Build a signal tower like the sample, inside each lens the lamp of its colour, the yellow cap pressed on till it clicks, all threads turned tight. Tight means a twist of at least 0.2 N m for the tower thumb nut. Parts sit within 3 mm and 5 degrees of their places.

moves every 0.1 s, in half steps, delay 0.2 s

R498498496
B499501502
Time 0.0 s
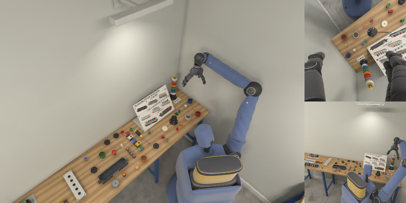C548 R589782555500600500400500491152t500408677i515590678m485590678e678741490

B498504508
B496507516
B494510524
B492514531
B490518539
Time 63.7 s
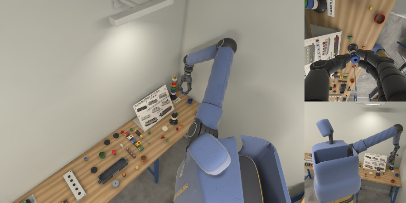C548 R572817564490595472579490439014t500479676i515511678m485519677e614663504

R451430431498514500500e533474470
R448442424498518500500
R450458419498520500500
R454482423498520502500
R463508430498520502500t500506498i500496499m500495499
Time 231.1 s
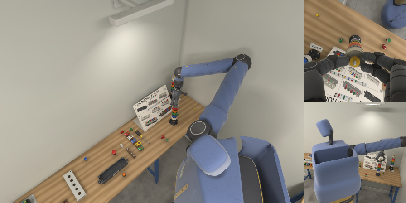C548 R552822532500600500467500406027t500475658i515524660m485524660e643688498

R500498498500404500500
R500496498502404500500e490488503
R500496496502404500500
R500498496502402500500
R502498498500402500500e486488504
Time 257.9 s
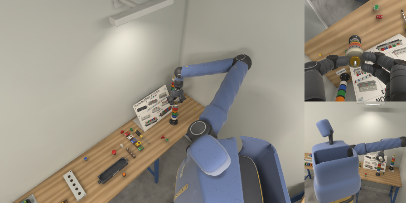C548 R552822532500600500403500475028t500475658i515524660m485524660e643688498

R500498498502404500500m500496500
R500498498502406500500t500498500i500495500m500495500
R498498496500406500500i500495500e487488506
R498498496500432498500m500496500
R498502498502470500500i500495500m500495500
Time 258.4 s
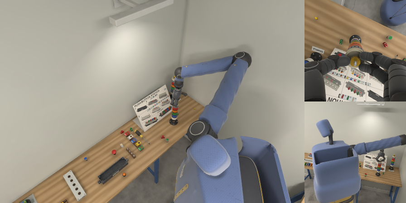C548 R552822532500600500460500408020t500476658i515518660m485518660e641683498

Ri500495500
R502504498500502500500i500501501m500496501
R502504500500530500500m500496500
R502504500500570500500t500506499i500498499m500498499e502520504
R500504500498592500500t500512496i500493497m500494497
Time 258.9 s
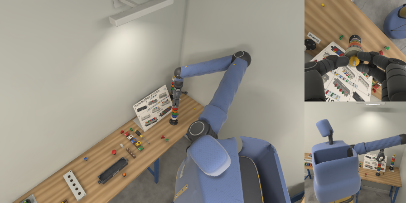C548 R552822532500600500481500402017t500474658i515513659m485513660e640682498

R502504498498598500500t500516493i500488495m500490495e503528506
R502504498500598500500t500515493i500489495m500488494
R500502498500598500500t500515493i500490495m500486493
R500502498500600500500m500486494e501526506
R498502500498602500500i500493496m500484493
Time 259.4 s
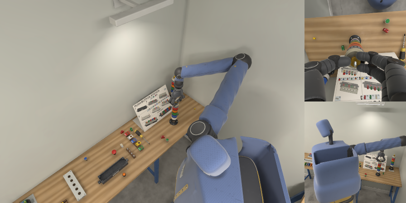C548 R552823532500600500413500450011t500479657i515510658m485514659e643687498

R498502500498600500500i500495497m500484493
R498504502498600500500e499522506
R500502504498602500500i500500499
R500502504498602500500i500502501m500483493e499524506
R502504504498600498500i500504503
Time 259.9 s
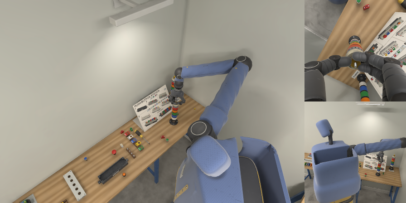C548 R552822531499600501407499537007t500480657i515502655m485517660e645691498

R502504504496600500500i500506505m500481491e497524506
R504504503496602500500i500508506m500482492
R506504503498602500500i500510508
R506504501498576500500e502516502
R506506501498538500500i500513510m500478489
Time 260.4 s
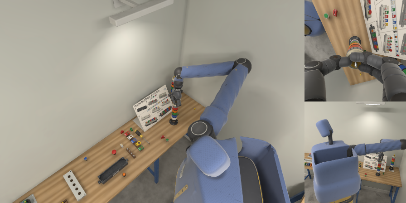C548 R551822531500600501464499593004t500481657i515498652m485518660e646696498

hold
Ri500505503m500482492
hold
Rt500510495i500504503m500485494
R508504501t500504498i500502501m500494498
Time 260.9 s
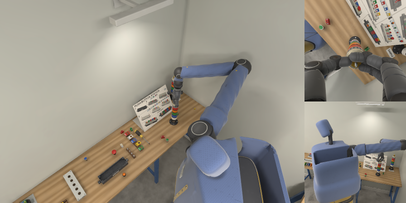C548 R551822532500600501496499600004t500481657i515497651m485519661e646697498

R508502499t500499500i500501501m500500501
R508500499t500498500i500503501m500502501
Rt500497499i500504501m500503500
R508496499t500497500i500506502m500504501
R506490499t500490500i500526507m500512500
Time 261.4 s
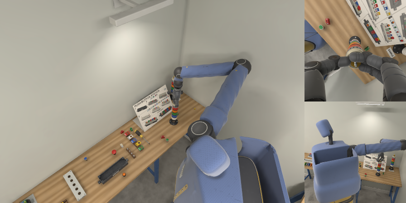C548 R551822532500600501496499600007t500478658i515497650m485519660e646697498

R510476501t500492501i500530509
R517462506t500502501i500525510m500500499e509478489
R534464516m500494500e516472482
R552474530i500500502
R570496544500500500500i500497500m500496500
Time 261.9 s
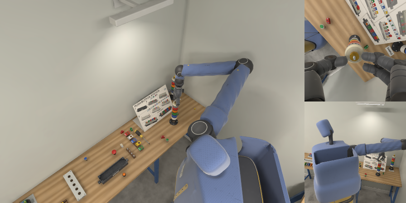C548 R554817533500600500497500600031t500473658i515524659m485527660e648695496

R581522553i500496500
R583540556500498500500
R581550553e509512495
R576558549
R570564546502498500500
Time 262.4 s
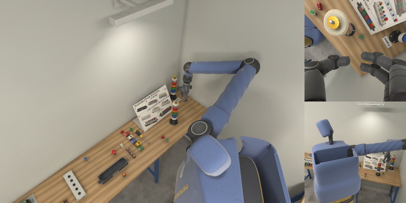C548 R574822547500600499496501600023t500477658i515522660m485522660e654690490

R566570542
R561576541502498500500
R557580539502498500500e485538522
R553584536502496500500e479542527
R548588532e475546529
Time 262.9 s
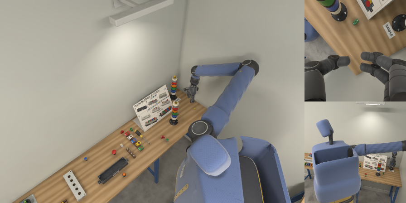C548 R593841559500600499494501600022t500477658i515521660m485522660e654694491

R546590531504498498500
R544592531504496500500
R542590529502496500500
R535588524
R526586519502498500500
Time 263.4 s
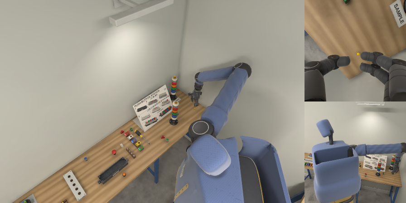C548 R607867569500600499491501600022t500477658i515521660m485522660e649705497

R518568512
R506544503502498500500
R500520498
hold
hold
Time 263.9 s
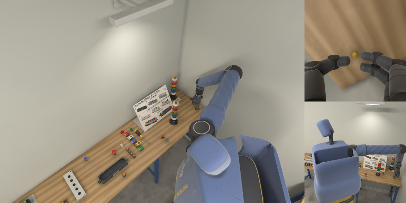C548 R612886573500600499489501599022t500477658i515521660m485522660e640715504

hold
hold
hold
R498498498
R498498498
hold
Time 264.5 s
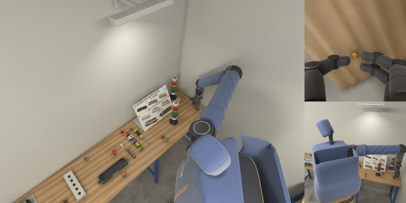C548 R612886573500600500489500599022t500477658i515521660m485522660e640715505

hold
R498508496e489524507
R497520494e483526512
R497530494e476528517
R500534496
R498530496
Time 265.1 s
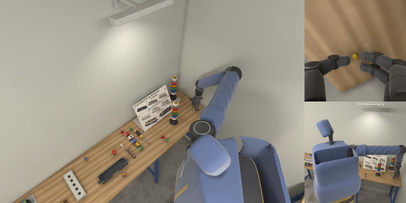C548 R612889573500600500489500599022t500477658i515521660m485522660e639718505

R500518496
hold
Rt500503501i500496501m500496501
hold
Rt500503501i500496501m500496501
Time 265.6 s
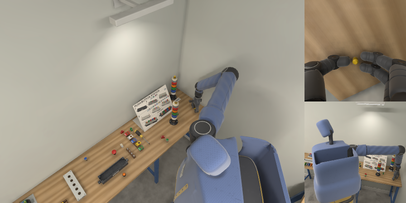C548 R612895573500600500489500599022t500477658i515521659m485522659e636721507

Rt500503500i500495500m500496500
Rt500503500i500495500m500496500
Rt500503501m500496501
Rt500503501i500496501m500496501
Rt500503501i500496501m500496501
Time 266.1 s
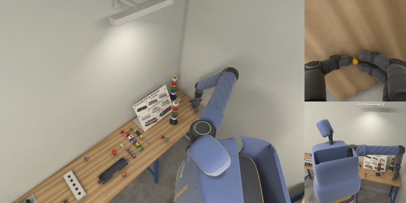C548 R612895573500600500489500599013t500481658i515516659m485517659e636721507

Rt500503501i500496501m500496501
Rt500504501i500496501m500496501
Ri500496501m500496501
Rt500499500i500500499m500501500
R500506496t500500499i500500499m500499499
